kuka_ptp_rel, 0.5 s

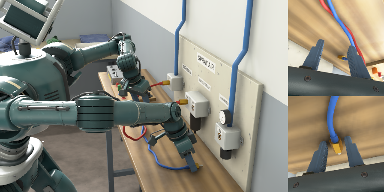R joints 102 19 -115 85 -95 55 -128, 577 -52 899, 37 12 -92, -31 95 0, 32. L joints 100 51 -92 131 81 -107 134, 376 236 982, 22 34 -92, -84 54 0, 45. Torso joints 361. Base. Camera 558 -1040 1528, -13 92 -37, 99 13 -1

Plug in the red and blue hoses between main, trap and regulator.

R: PTP_REL {A1 -0.30, A2 -0.10, A3 -0.10, A4 -0.35, A5 -0.10, A6 -0.22, A7 -0.17}
R: GRIP(0.4)
